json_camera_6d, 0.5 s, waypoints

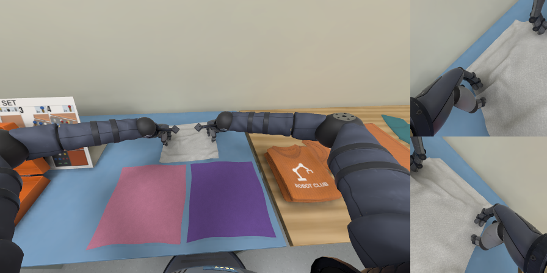R 35 4 717, -1 68 73, -25 -71 66, 28, tips 15 26 124, 24 70 125, 6 69 125, -10 40 66, -22 39 60. L -195 24 698, 0 68 73, -3 73 -68, 26, tips 15 -28 124, 23 -69 126, 6 -69 125, -10 -40 63, -21 -39 58. Base. Head -3 46. Camera 532, 0 -70 -72
{"right": {"position": [0.035, 0.004, 0.717], "rotation": [-0.968, 0.178, -0.177, -0.251, -0.712, 0.656], "gripper": 0.028, "thumb": [0.015, 0.026, 0.124], "index": [0.024, 0.070, 0.125], "middle": [0.006, 0.069, 0.125], "ring": [-0.010, 0.040, 0.066], "little": [-0.022, 0.039, 0.060]}, "left": {"position": [-0.195, 0.024, 0.698], "rotation": [1.000, 0.020, -0.020, -0.029, 0.734, -0.678], "gripper": 0.026, "thumb": [0.015, -0.028, 0.124], "index": [0.023, -0.069, 0.126], "middle": [0.006, -0.069, 0.125], "ring": [-0.010, -0.040, 0.063], "little": [-0.021, -0.039, 0.058]}, "base": [0.000, 0.000, 0.000], "head": [-0.051, 0.800]}

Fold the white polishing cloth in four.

{"right": {"position": [0.035, 0.005, 0.719], "rotation": [-0.969, 0.177, -0.170, -0.246, -0.710, 0.660], "gripper": 0.027, "thumb": [0.015, 0.025, 0.124], "index": [0.023, 0.068, 0.125], "middle": [0.006, 0.067, 0.125], "ring": [-0.009, 0.040, 0.066], "little": [-0.021, 0.039, 0.059]}, "left": {"position": [-0.195, 0.025, 0.700], "rotation": [1.000, 0.020, -0.020, -0.028, 0.733, -0.679], "gripper": 0.018, "thumb": [0.016, -0.035, 0.122], "index": [0.023, -0.064, 0.124], "middle": [0.006, -0.064, 0.124], "ring": [-0.010, -0.040, 0.062], "little": [-0.021, -0.039, 0.058]}, "base": [0.000, 0.000, 0.000], "head": [-0.043, 0.801]}
